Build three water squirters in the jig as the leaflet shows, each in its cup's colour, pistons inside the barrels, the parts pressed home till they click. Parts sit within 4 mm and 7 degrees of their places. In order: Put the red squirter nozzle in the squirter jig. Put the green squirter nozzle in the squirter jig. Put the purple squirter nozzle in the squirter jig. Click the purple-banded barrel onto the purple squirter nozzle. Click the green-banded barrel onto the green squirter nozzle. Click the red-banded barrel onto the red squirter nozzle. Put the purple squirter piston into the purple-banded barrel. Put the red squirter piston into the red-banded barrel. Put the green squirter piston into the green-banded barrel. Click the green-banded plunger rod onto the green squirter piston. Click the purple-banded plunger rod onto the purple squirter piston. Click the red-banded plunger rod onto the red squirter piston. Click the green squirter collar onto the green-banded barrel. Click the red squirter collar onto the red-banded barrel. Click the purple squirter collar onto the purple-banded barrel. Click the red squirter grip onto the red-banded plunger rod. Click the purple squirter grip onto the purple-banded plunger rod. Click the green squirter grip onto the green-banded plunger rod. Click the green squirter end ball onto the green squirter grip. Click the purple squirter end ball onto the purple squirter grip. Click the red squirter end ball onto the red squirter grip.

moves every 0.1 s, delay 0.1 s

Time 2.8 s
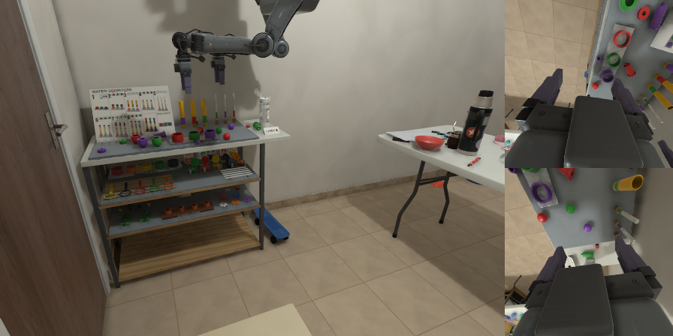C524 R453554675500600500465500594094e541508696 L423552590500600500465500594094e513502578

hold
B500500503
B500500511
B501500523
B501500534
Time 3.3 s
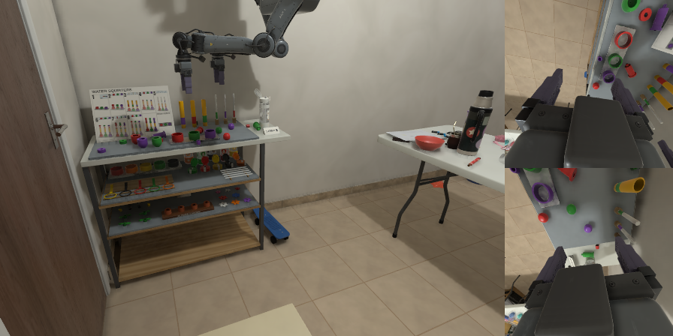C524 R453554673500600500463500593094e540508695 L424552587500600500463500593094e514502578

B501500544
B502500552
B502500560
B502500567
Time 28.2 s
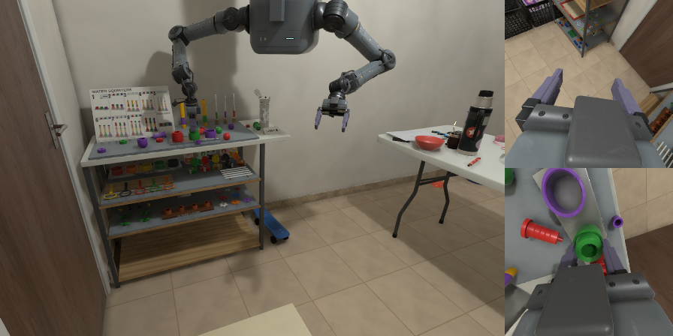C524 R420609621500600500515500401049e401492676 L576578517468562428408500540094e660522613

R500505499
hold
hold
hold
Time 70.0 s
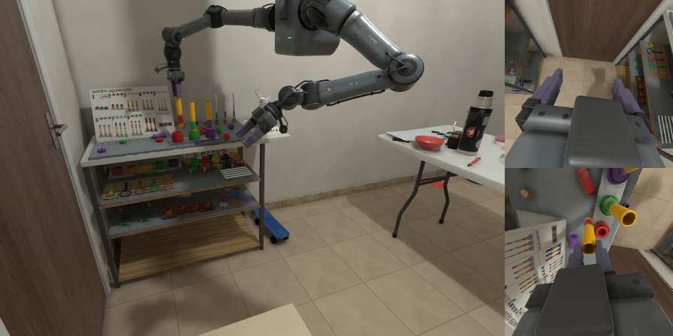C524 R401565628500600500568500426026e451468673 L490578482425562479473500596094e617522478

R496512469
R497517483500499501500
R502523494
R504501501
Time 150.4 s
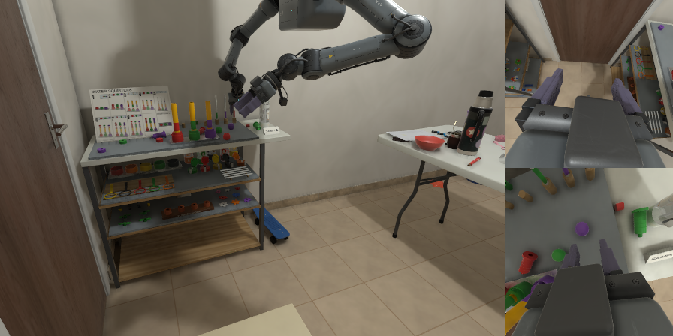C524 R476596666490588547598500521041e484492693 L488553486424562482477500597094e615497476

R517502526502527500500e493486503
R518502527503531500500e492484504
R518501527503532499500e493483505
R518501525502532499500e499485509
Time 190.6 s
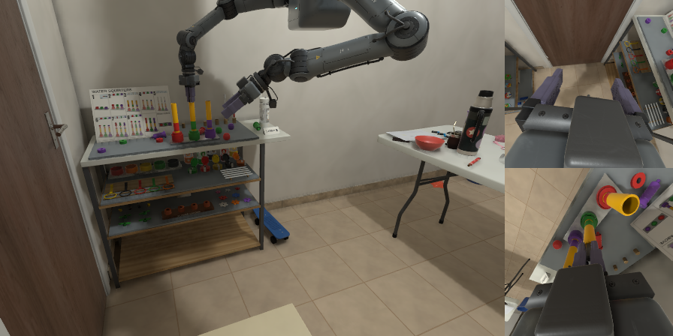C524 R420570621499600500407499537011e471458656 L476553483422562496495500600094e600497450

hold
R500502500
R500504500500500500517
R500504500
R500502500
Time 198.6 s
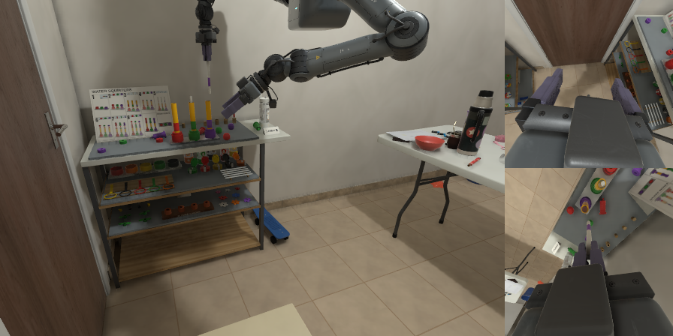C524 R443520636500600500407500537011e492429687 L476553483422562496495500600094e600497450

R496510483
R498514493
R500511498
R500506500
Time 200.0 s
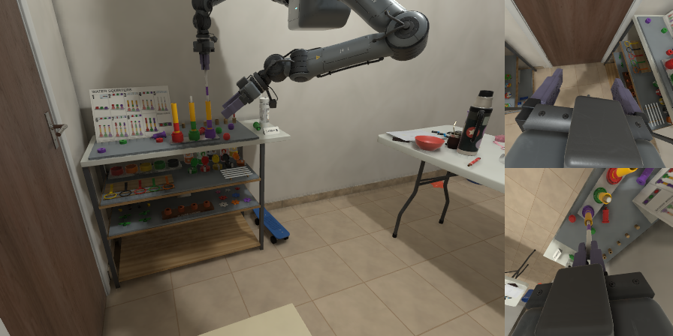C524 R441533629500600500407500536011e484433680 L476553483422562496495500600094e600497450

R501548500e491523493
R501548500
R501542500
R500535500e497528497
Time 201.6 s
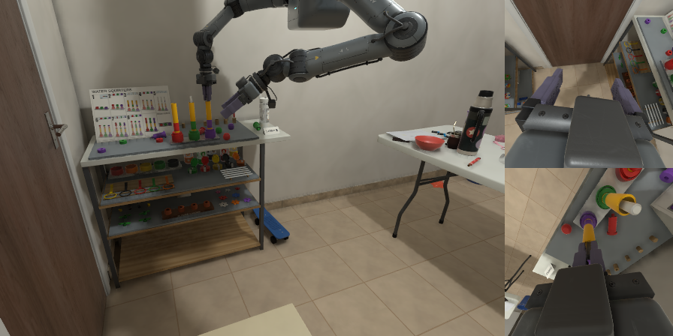C524 R441570629499600500407500537011e479455674 L475553483422562496495500600094e600497450

R501500499
hold
hold
hold
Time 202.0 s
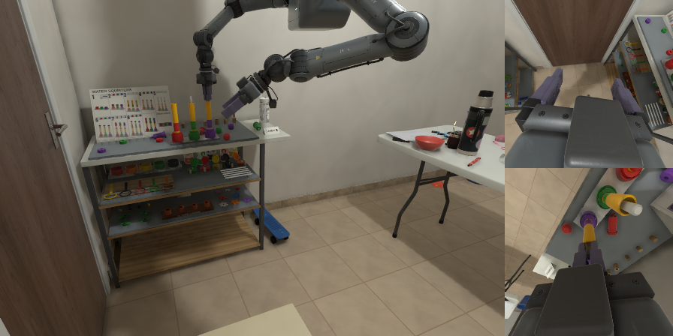C524 R441569629500600500407500537011e479455674 L476553483422562496495500600094e600497450

hold
R501501500500500500517
hold
hold
hold
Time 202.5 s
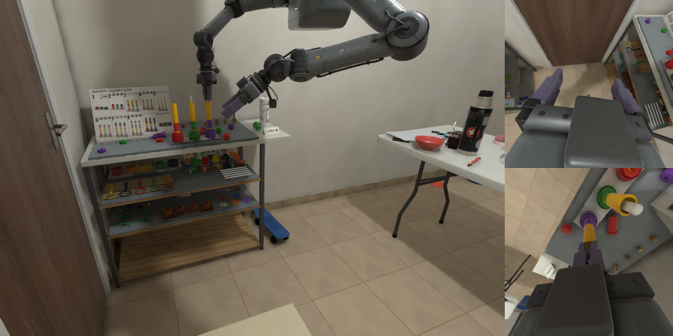C524 R441569629499600500407499536011e479455674 L476553483422562496495500600094e600497450

hold
hold
R499499500
hold
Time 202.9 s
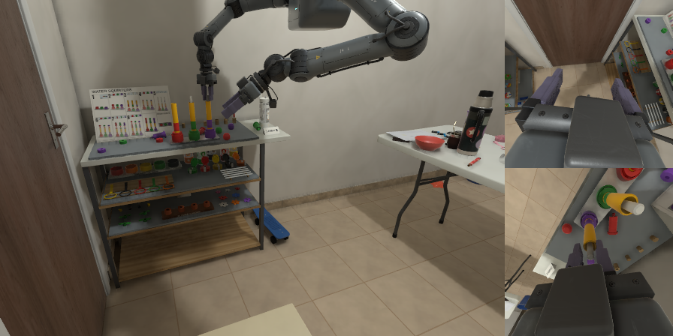C524 R442570629500600500407500537028e479455674 L476553483422562496495500600094e600497450

hold
hold
R500494500
R500486500
R500477502e502485505
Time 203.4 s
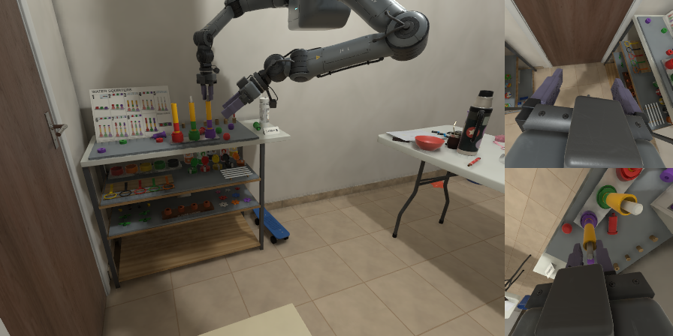C524 R441568629500600500407500536028e479455674 L476553483422562496495500600094e600497450

R502471505500500500503e505480509
R506475516
R511483529
R516492540500500499500
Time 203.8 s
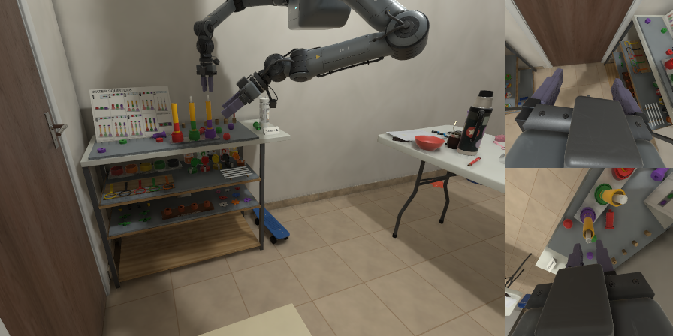C524 R442557632499600500407499536028e483447679 L476553483422562496495500600094e600497450

R517497545e533505533
R518501547e535507532
R519503548e535503527
R518504548e534500523
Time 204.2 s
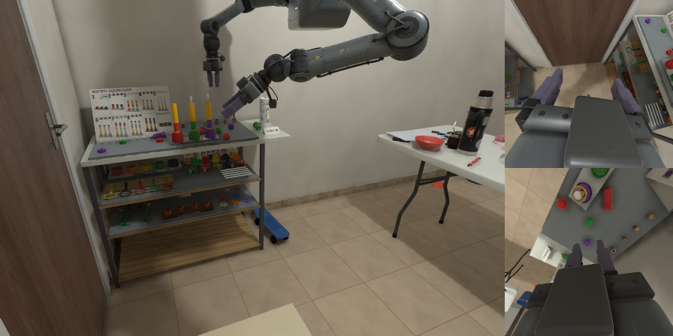C524 R449555652500600500407500537031e496448694 L476553483422562496495500600094e600497450

R518504547e535506520
R518503547e536508519
R519504548e534505516
R518503548e532502513
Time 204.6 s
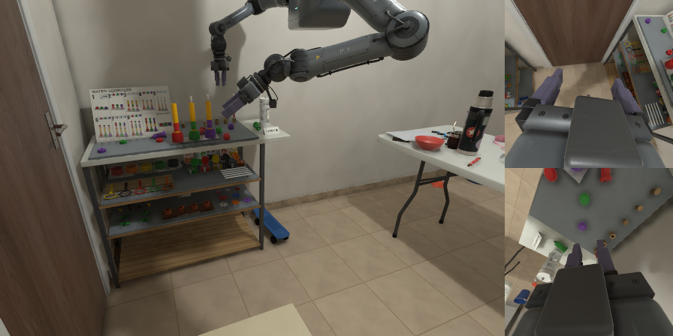C524 R456557673500600500407500536031e512450704 L476553483422562496495500600094e600497450

R518503548e528501511
R518504547500501500500
R518505547
R518508546
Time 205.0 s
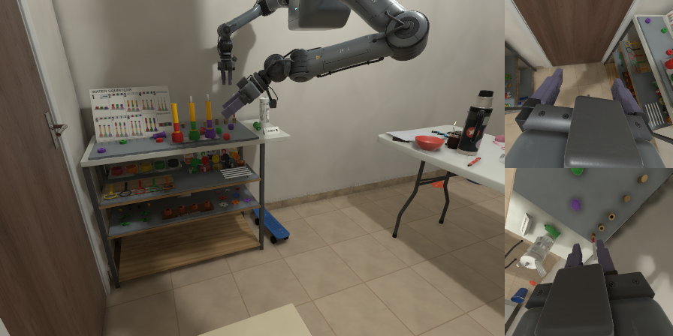C524 R464558695500600500407500537031e525451709 L476553483422562496495500600094e600497450

R516512543
R512517531
R507520518
R502518508
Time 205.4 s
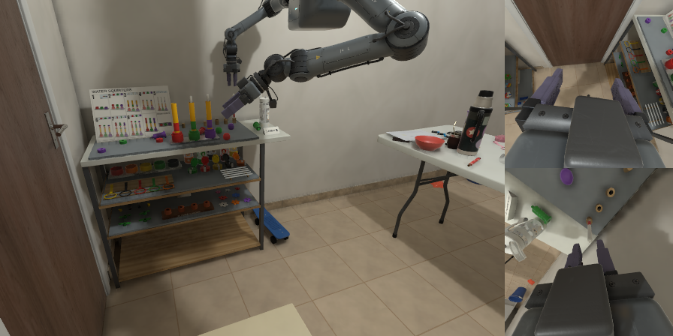C524 R469562712500600500407500537031e531452711 L476553483422562496495500600094e600497450

R501513502
R500507499
hold
hold
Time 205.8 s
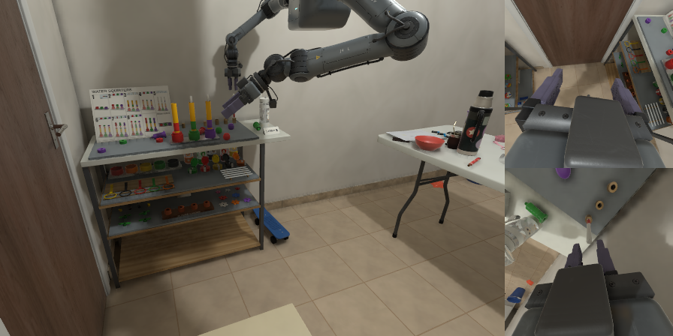C524 R471570715500600500407500537031e528453710 L476553483422562496495500600094e600497450

hold
hold
R500505500
R500512500
R500520499
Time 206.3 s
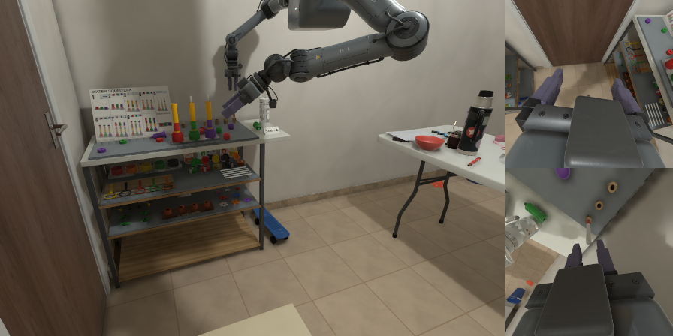C524 R470570715500600500407500537031e528454710 L476553483422562496495500600094e600497450

R499525499500499500500
R499521500
R500514500500500500470
R500507500
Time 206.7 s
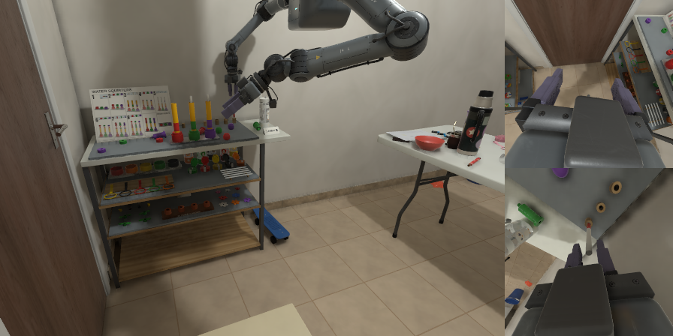C524 R470580715500600500407500536031e522457708 L476553483422562496495500600094e600497450

hold
hold
R500500501
hold
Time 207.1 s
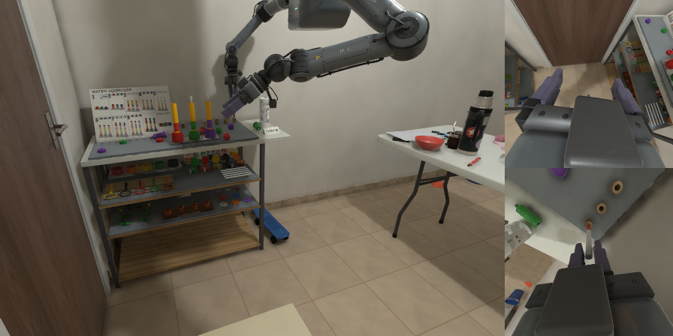C524 R470582715500600500407500537015e521458708 L476553483422562496495500600094e600497450

hold
hold
hold
R500494500
R500486500
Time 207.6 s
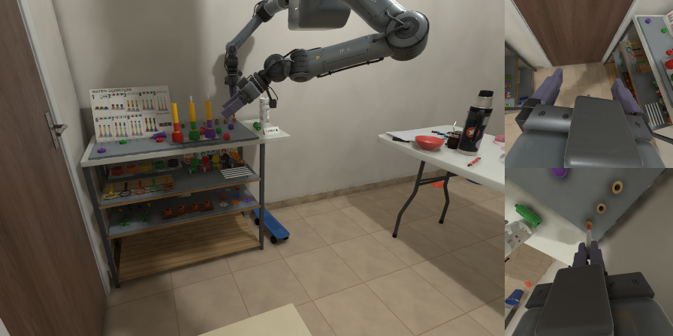C524 R470582715500600500407500537011e521458708 L476553483422562496495500600094e600497450

R500479500
R499474499
R498471497
R495470493
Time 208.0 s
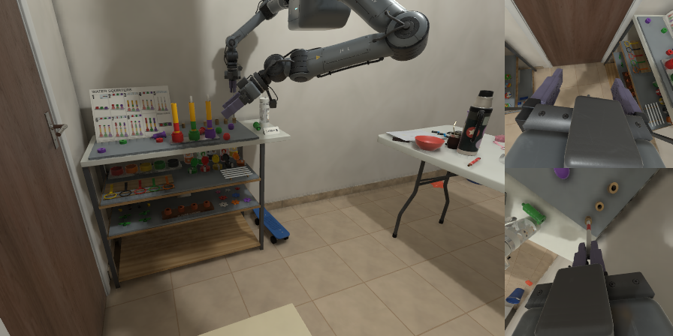C524 R470571715500600500407500537011e526455710 L476553483422562496495500600094e600497450

R486470482
R477471472
R472474465
R471477463
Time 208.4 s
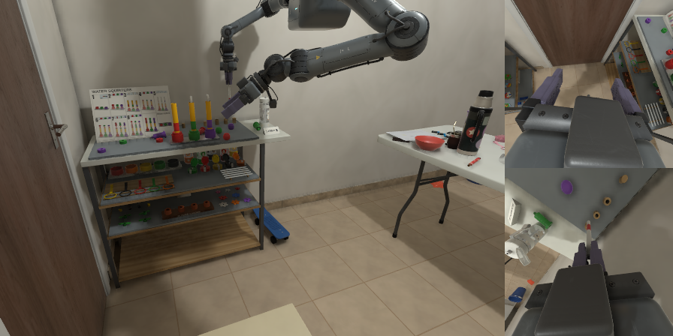C524 R463558705500600500407500537011e528452710 L476553483422562496495500600094e600497450

R471479462
R471481462
R470482461
R469482461
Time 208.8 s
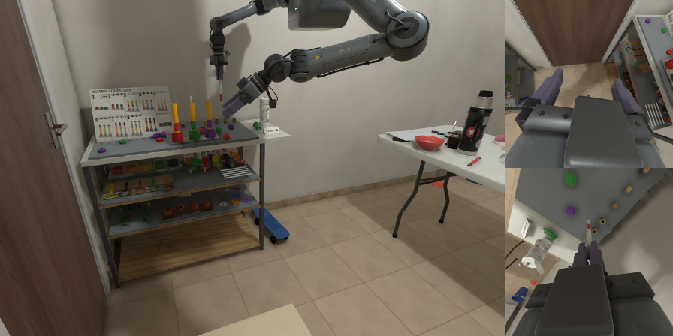C524 R451549688500600500407500537010e517450706 L476553483422562496495500600094e600497450

R470482461
R470482462
R470481462e467488479
R470481461e466483475
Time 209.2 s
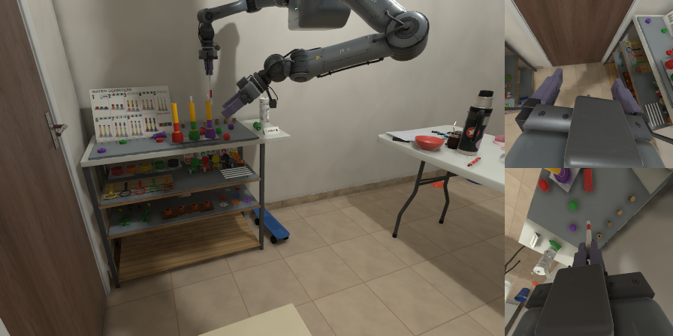C524 R438541670500600500407500537010e503448699 L476553483422562496495500600094e600497450

R470481461e466481471
R470482462e468481469
R470482462e471484468
R470482462e472484465
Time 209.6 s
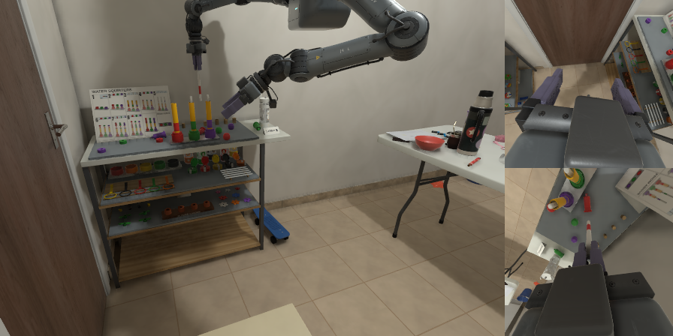C524 R425532652500600500407500537010e488440685 L476553483422562496495500600094e600497450

R470481462e473487462
R470481462500500501500e475489460
R470483461e477493458
R470484461e478490452
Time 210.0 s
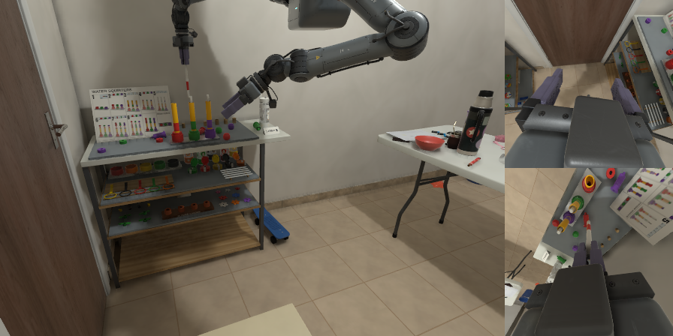C524 R412524634500600500407500537010e477434668 L476553483422562496495500600094e600497450

R470487461e479493446
R472491464
R480502473
R487511483
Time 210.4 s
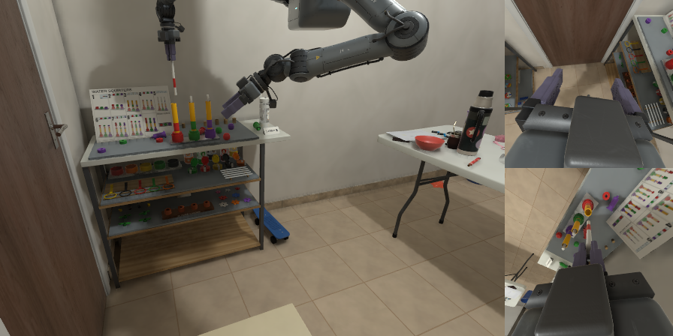C524 R402519619500600500407500537010e469432645 L476553483422562496495500600094e600497450

R493513493
R498511498
R500506501
hold
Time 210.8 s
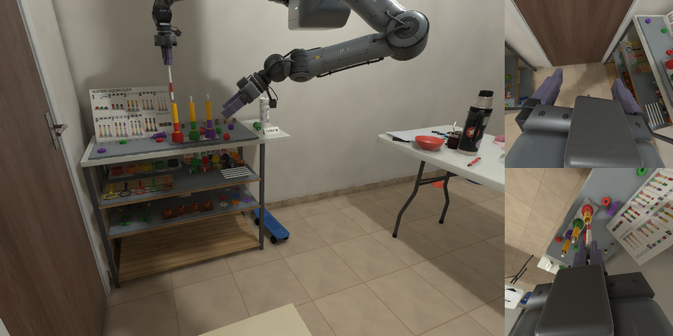C524 R398524614500600500407500537010e467436638 L476553483422562496495500600094e600497450

hold
hold
R500500500
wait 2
R501506498
R502513497
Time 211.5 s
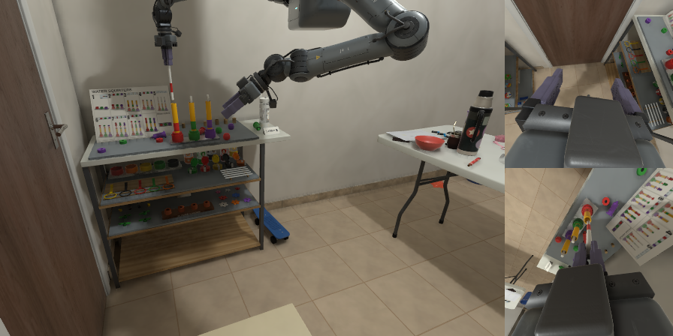C524 R398525614499600500407500537010e467437638 L476553483422562496495500600094e600497450

R502520498
R501526500
R500537500
R500545500
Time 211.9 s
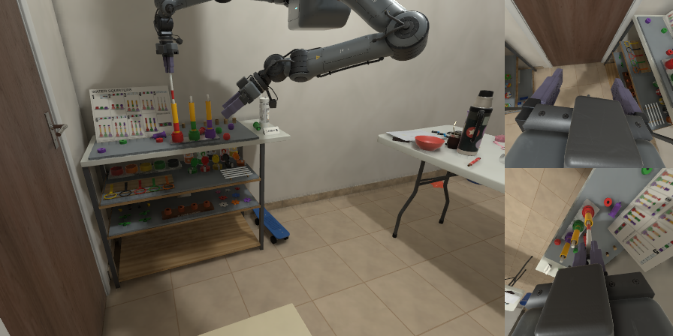C524 R399535614500600500407500537010e466442638 L476553483422562496495500600094e600497450

R501550500
R501550500
R500543500
R500533499
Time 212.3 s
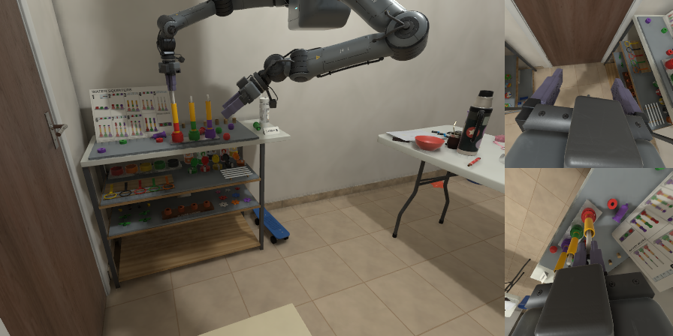C524 R399557614500600500407500537010e466456633 L476553483422562496495500600094e600497450

R500524499
R500519500e502515489
R500515500e501512490
R501513500e502511493
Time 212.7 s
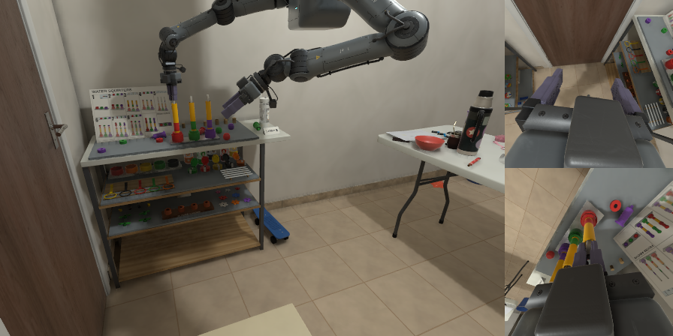C524 R399567613500600500407500537010e467466627 L476553483422562496495500600094e600497450

R503514500e501510496
R505516500e502509499
R508521500e503512500
R510525500e503514500
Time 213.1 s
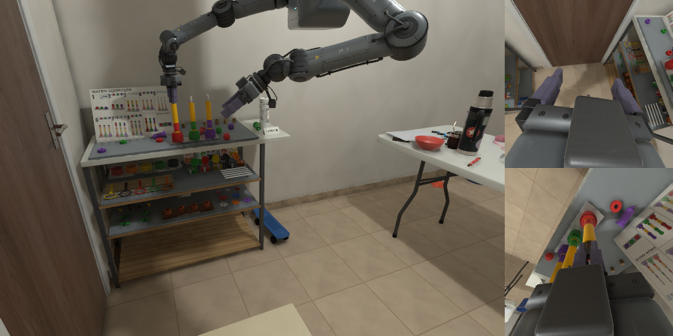C524 R399569614500600500407500537011e468468625 L476553483422562496495500600094e600497450

R511526499e502514499
R511523499e503513499
R507513499e501506499
R503502500e500500499
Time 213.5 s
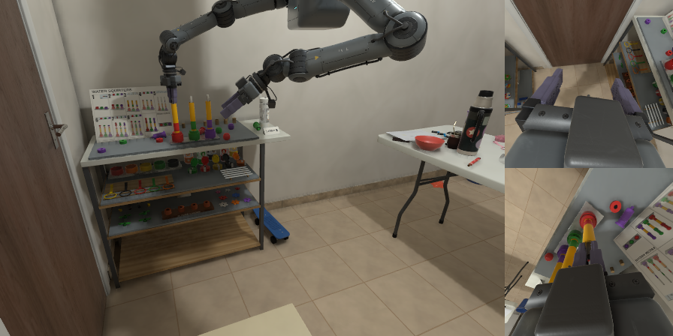C524 R399570613499600500407499537011e468469625 L475553483422562496495500600094e600497451

R502500500e500500499
Re499500499
hold
hold
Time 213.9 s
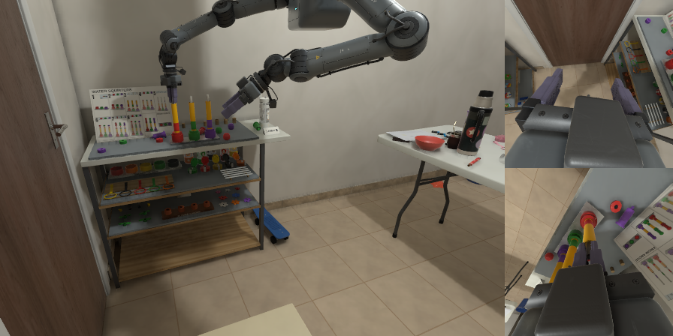C524 R399569613499600500407500537011e468468625 L476553483422562496495500600094e600497450

hold
R501501500501500499517
hold
hold
R502501501500500500500
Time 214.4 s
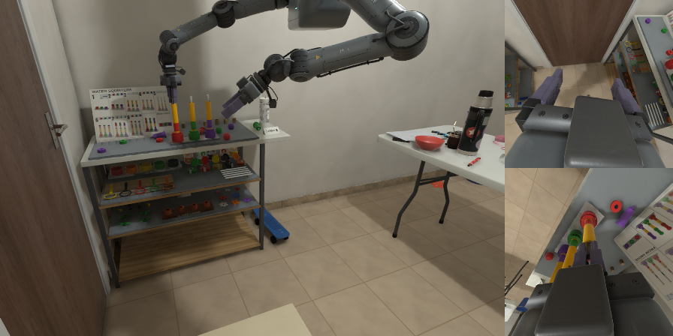C524 R399569613500600500407500537011e468469623 L476553483422562496495500600094e600497450

hold
hold
R499499500
hold
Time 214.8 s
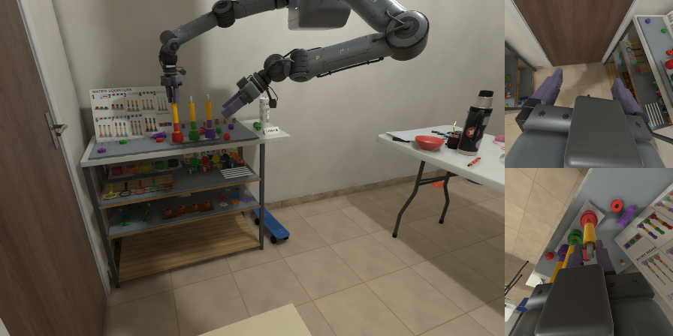C524 R399570614500600500407500537028e468468625 L476553483422562496495500600094e600497450

hold
hold
R500497500
R500492500
R500486500
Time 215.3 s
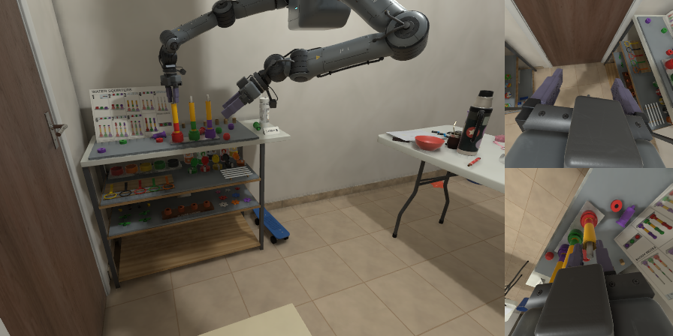C524 R399569613500600500407500537028e468468625 L476553483422562496495500600094e600497450

R500483500
R500486500
R500490500
hold
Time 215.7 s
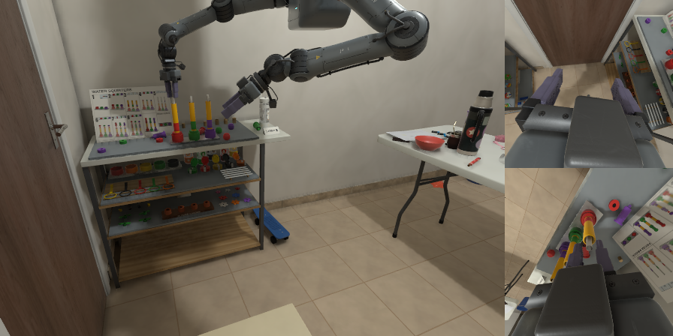C524 R399563614500600500407500537028e467462629 L476553483422562496495500600094e600497450

hold
hold
hold
hold
B500499502
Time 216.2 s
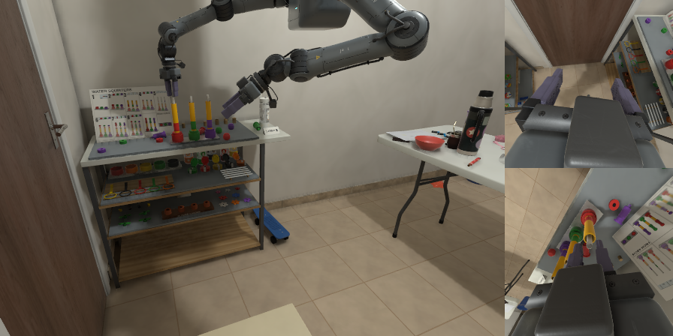C524 R399561613500600500407500537028e466461629 L476553483422562496495500600094e600497450

B499497507
B498495514
B497493521
B496490529
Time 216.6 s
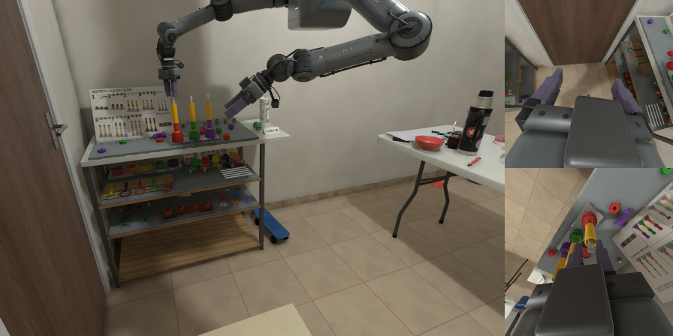C524 R399561611500600500406500535028e466461628 L478553482422562494493500600094e603497452

B495487536
B494484542
B494482548
B493481554
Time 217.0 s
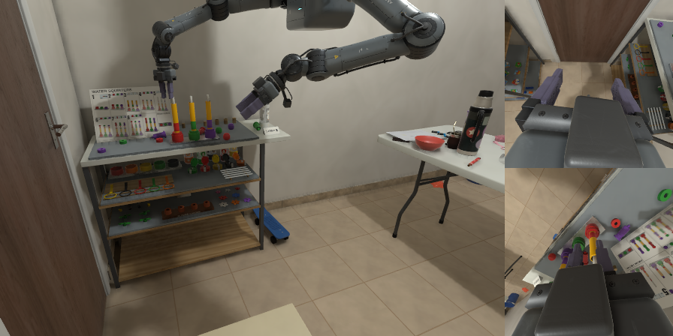C524 R396561597500600500403500523028e461461623 L492553479423562485480500598094e617497463

B493479560
R501500500 B492477565
B492475569
B491473572
